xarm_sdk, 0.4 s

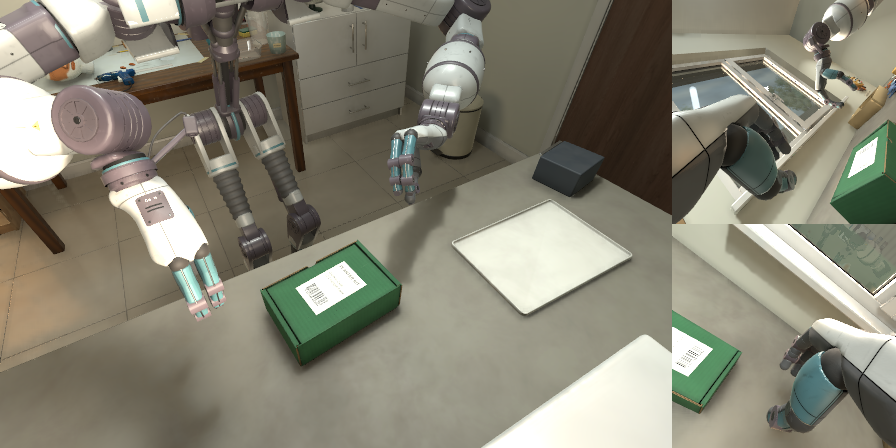R 600 -331 986, 0 -1 -100, 100 -4 0, 60, tips 21 17 153, 30 98 155, 6 98 155. L 617 71 972, 61 -62 -51, -8 59 -81, 26, tips 21 -35 153, 29 -81 155, 6 -81 154. Base. Camera 1005 -344 1420, -61 39 -69, 58 82 -5
right.set_servo_cartesian([600.0, -330.7, 985.5, 179.9, 0.5, 87.7])
right.set_gripper_position(430)
right.move_thumb(21.2, 17.5, 153.2)
right.move_index(29.9, 98.0, 154.5)
right.move_middle(5.8, 98.3, 154.8)
left.set_servo_cartesian([616.6, 71.3, 972.1, -122.1, 17.9, -146.4])
left.set_gripper_position(187)
left.move_thumb(21.1, -34.6, 153.0)
left.move_index(29.5, -81.1, 154.8)
left.move_middle(5.8, -81.3, 154.3)
base.move(0.0, 0.0, 0.0)

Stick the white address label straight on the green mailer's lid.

right.set_servo_cartesian([601.3, -329.5, 984.5, 180.0, 0.5, 87.6])
right.set_gripper_position(431)
right.move_thumb(20.8, 17.3, 153.2)
right.move_index(29.8, 97.4, 154.5)
right.move_middle(5.8, 97.6, 154.7)
left.set_servo_cartesian([617.4, 71.9, 971.2, -122.1, 17.8, -146.4])
left.set_gripper_position(188)
left.move_thumb(21.3, -34.0, 153.1)
left.move_index(28.7, -80.9, 154.9)
left.move_middle(5.8, -80.5, 154.3)
base.move(0.0, -0.1, 0.0)
